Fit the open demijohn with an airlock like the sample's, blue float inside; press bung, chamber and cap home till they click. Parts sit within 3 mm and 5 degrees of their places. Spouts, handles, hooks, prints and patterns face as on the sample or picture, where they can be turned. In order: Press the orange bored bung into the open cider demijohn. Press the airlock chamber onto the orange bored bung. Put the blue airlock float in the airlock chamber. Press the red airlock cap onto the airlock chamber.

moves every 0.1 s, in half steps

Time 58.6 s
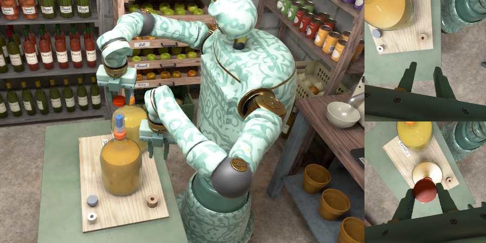C542 R461671460501599512600500494043e472632523 L495696426500600500600500493034e538647369

R499504490
R499510481
R499514477499500502500
R500518479
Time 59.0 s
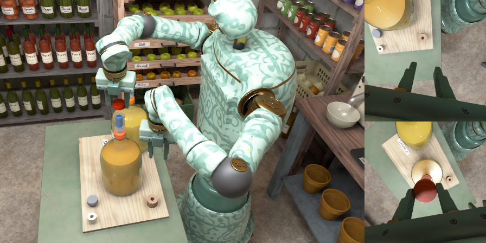C542 R461673457501599512600500494043e473633520 L495696426500600500600500493034e538647369

R502522485
R500522491
R499520497
R500520500
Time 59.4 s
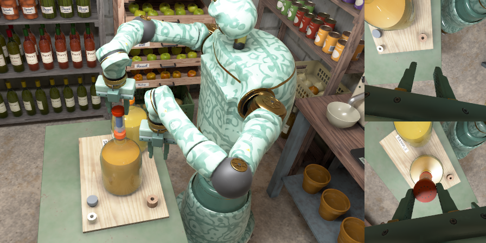C542 R460677455501599512600500494043e473636518 L495696426500600500600500493034e538647369

R502518501
R502518501
R500520500
R498520499
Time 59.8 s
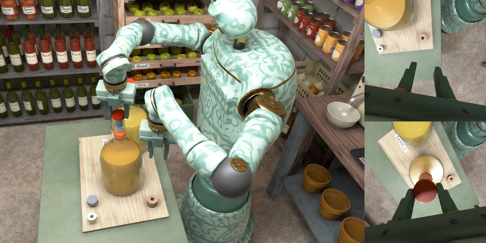C542 R461681455501599512600500494043e472638519 L495696426500600500600500493034e538647369

R498526499
R496534500
R496538500
R497538498
